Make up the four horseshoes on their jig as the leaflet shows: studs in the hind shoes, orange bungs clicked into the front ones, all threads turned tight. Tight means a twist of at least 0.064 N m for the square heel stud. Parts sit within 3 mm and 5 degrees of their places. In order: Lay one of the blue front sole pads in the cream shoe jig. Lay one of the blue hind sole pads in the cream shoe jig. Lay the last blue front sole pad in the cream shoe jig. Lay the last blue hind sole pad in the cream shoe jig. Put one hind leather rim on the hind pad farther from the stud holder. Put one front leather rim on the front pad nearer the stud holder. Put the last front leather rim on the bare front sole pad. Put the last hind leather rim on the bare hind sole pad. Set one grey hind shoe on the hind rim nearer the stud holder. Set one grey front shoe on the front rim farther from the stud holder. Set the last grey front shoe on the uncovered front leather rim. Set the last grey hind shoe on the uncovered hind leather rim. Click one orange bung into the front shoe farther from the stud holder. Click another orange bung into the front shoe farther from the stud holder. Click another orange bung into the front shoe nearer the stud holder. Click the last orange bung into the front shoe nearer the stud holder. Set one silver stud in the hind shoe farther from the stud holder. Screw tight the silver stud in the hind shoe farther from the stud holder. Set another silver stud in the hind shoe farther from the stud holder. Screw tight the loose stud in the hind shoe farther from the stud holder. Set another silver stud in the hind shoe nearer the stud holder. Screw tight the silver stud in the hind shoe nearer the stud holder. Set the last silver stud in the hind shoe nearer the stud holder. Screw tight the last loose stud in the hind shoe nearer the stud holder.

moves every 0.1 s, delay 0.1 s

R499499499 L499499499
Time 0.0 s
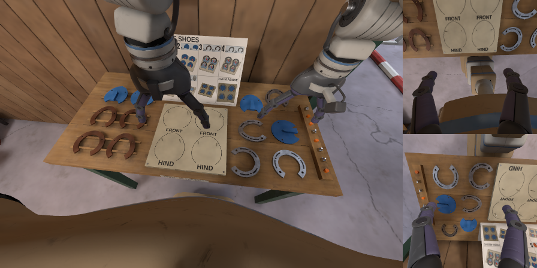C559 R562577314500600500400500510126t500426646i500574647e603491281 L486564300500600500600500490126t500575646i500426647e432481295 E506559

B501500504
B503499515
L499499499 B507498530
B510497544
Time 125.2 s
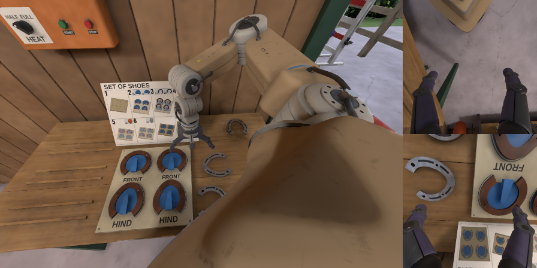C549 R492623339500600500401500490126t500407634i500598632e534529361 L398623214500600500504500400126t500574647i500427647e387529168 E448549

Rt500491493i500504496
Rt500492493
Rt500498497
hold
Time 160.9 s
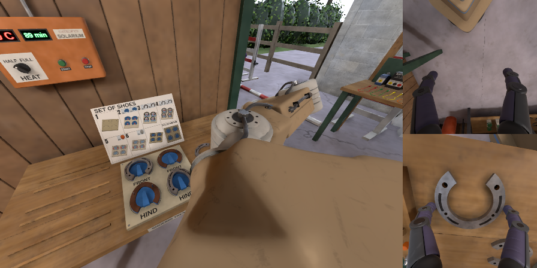C538 R555648385499600500416499446126t500426645i500574646e572542347 L413627172500600500542500409126t500574647i500427647e420533126 E425539

Rt500501501
Rt500505500i500494500
Rt500505500i500501500
Rt500501500i500497501
Rt500508503i500483504
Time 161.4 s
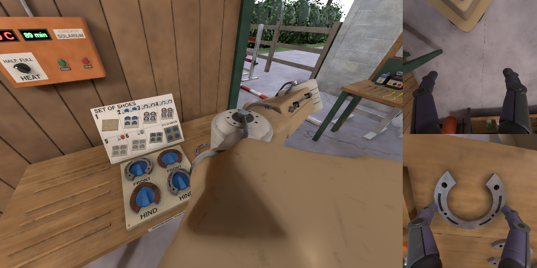C538 R555648385499600500416499446124t500430645i500571646e572542347 L413627172500600500542500409126t500574647i500427647e420533126 E425539

Rt500516505i500468505
Rt500524505i500461503
hold
Rt500525504
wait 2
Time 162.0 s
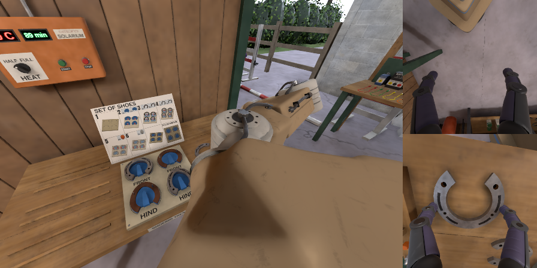C538 R555647385499600500416499446120t500430647i500566647e572542347 L413627172500600500542500409126t500574647i500427647e420533126 E425539

R500492499e502498497
R500482499e505494495
R498469499
R493459499
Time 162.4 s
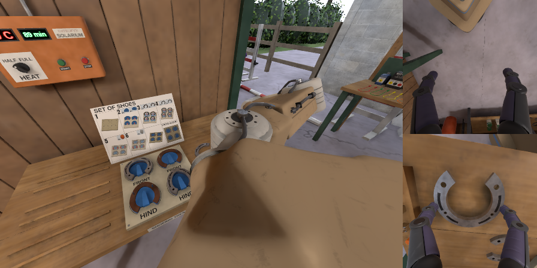C538 R554640385499600500416499446120t500430647i500566647e574538345 L413626172500600500542500409126t500574647i500427647e420532125 E425539

R477466498500501500500
R462479499
R451490500500501500500
R446495500500501500500e475510524
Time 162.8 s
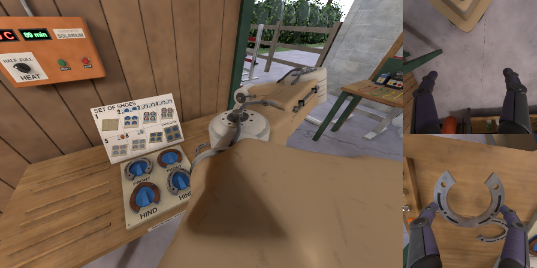C538 R540631385500600500415500447120t500430647i500566647e570534349 L412627172500600500542500409126t500574647i500427647e420532126 E425539

R443497499500502500500
R443497499
R445497499500501501500
R446497499
